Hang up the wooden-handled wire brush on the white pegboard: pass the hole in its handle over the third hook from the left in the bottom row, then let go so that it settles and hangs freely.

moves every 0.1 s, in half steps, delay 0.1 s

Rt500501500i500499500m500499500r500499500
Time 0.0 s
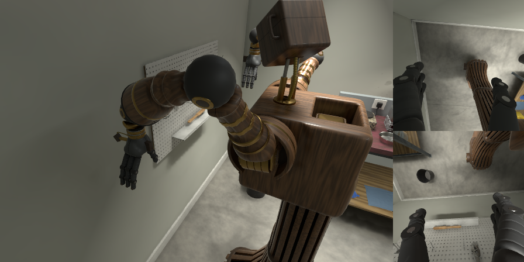C530 R576599556500600500453500412126t500425645i523573647m500573647r477573647e656569562 L451632407500600500547500588126t500576645i523426647m500426647r477426647e506535353

Rt500498498i500497500m500497500r500497500
Rt500500499i500482505m500482505r500482505
Rt500501500i500481505m500481505r500481505
Rt500504501i500481504m500481504r500481504
Rt500504501i500481502m500481502r500481502
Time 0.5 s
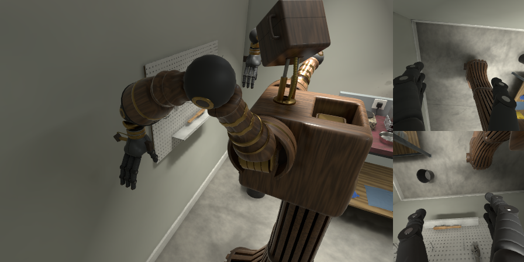C530 R576599556500600500453500412111t500426645i523555651m500555651r477555651e656569562 L452632407500600500547500588126t500576645i523426647m500426647r477426647e506535353

Rt500504501i500481501m500481501r500481501
Rt500505501i500481500m500481500r500481500
Rt500505501i500481499m500481499r500481499
Rt500507500i500481497m500481497r500481497
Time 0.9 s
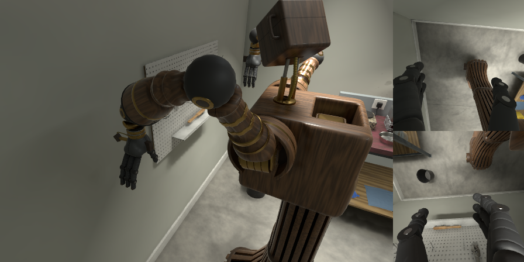C530 R576599556500600500453500412083t500431646i523532652m500532652r477532652e656569562 L452632407500600500547500588126t500576645i523426647m500426647r477426647e506535353

Rt500508500i500482496m500482496r500482496
Rt500510500i500482495m500482495r500482495
Rt500512499i500483494m500483494r500483494
Rt500512499i500483493m500483493r500483493
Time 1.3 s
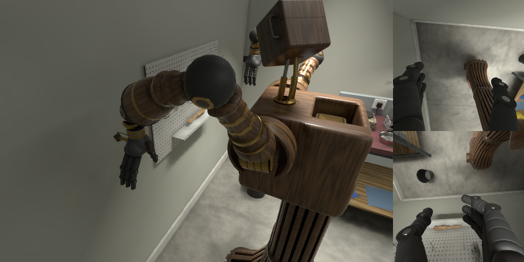C530 R576599556500600500453500412050t500442646i523509647m500509647r477509647e656569562 L452632407500600500547500588126t500576645i523426647m500426647r477426647e506535353

R500502500t500509499i500487494m500487494r500487494 L500502500
R500508500i500491494m500491494r500491494e500508500 L500508500e500508500
R500516500i500494495m500494495r500494495e501514497 L500516500e502518499
R502524499i500496495m500496495r500496495e501522497 L502524499e502526499
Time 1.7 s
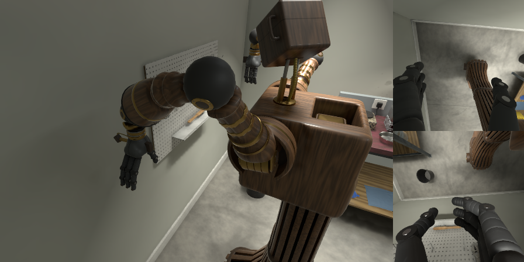C530 R576601556500600500453500412028t500450645i523496639m500496639r477496639e656571562 L451634407500600500547500588126t500576645i523426647m500426647r477426647e506537353

R502530499i500496495m500496495r500496495e502530499 L500530500e502532499
R500538500i500497495m500497495r500497495e500540500 L500538500e500538500
R500544500i500497495m500497495r500497495e497552509 L500544500e497542499
R500550500i500498497m500498497r500498497e491572523 L500550500e494544499
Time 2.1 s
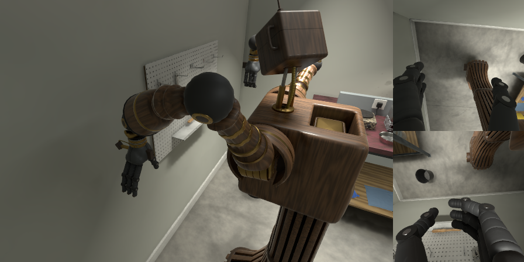C530 R576610556500600500453500412023t500450645i523491633m500491633r477491633e656581563 L452643407500600500547500588126t500576645i523426647m500426647r477426647e506545353

R501546502e494560516 L500544500e497542499
R501542502e498546504 L500540500e500540500
R502538499e500540500 L500538500e500540500
R501536497e504532495 L502536499e501538502
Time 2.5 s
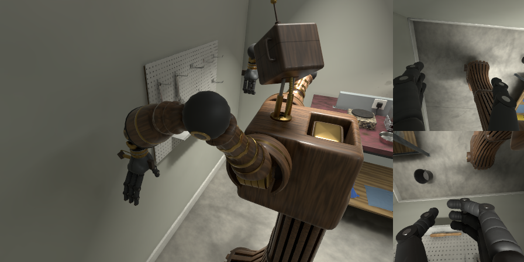C530 R576620556500600500453500412022t500450645i523490631m500490631r477490631e655593565 L451653407500600500547500588126t500576645i523426647m500426647r477426647e505554353

R502536499e502534496 L502538499e502538499
R500540500e499542503 L500540500e500540500
R500540500e500540500 L500538500e500540500
R500540500e500542500 L500540500e500540500
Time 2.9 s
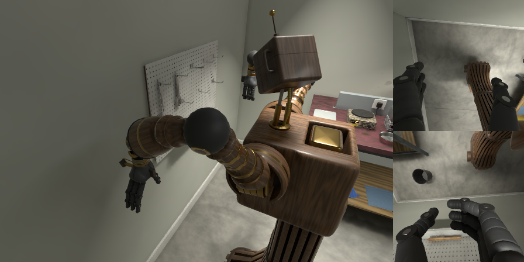C530 R576629556500600500453500412022t500450645i523490631m500490631r477490631e655602565 L452661407500600500547500588126t500576645i523426647m500426647r477426647e505563353

R500538500e500540500 L500538500e500540500
R502536499e501536497 L500536500e500538500
R502536499e502534496 L500536500e503538501
R500540500e500542500 L500540500e500540500
